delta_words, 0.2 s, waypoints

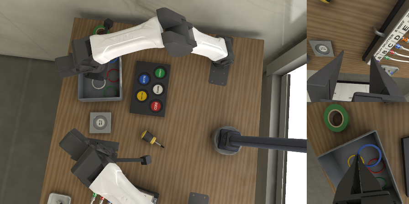R -175 876 319, -2 97 25, 98 7 -19, 3. L -122 826 -53, -15 99 -3, -14 -6 -99, 61. Camera 947, 0 99 16, 100 0 0

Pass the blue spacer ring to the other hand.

R right 10 up 25 near 12 tipnear 3 cw 2 tipleft 1 close 3 L right 34 down 1 away 31 tipaway 2 ccw 2 tipleft 5 close 6
